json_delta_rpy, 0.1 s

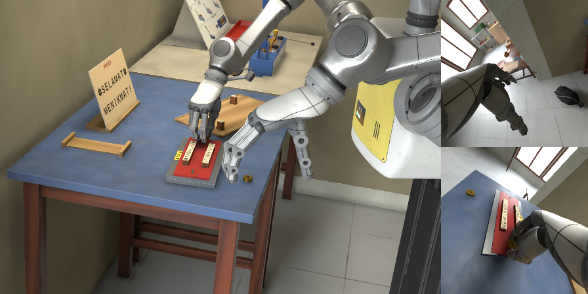R 412 -422 43, 0 0 -100, 62 79 0, 20, tips 16 32 134, 26 70 136, 6 67 135, -11 47 60. L 445 399 333, 0 0 -100, -100 0 0, 104, tips 9 10 133, 25 -112 135, 6 -113 135, -11 -113 131. Base. Camera 723 1407 815, -18 -90 -40, -98 15 9

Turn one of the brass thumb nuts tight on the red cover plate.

{"right": {"grip": 0.28, "thumb": {"thumb_x": 0.0, "thumb_y": -2.2, "thumb_z": -1.0}, "index": {"index_x": -0.9, "index_y": 0.4, "index_z": -0.9}, "middle": {"middle_x": 0.9, "middle_y": 3.3, "middle_z": 0.0}, "ring": {"ring_x": 0.0, "ring_y": -1.3, "ring_z": 3.6}}}
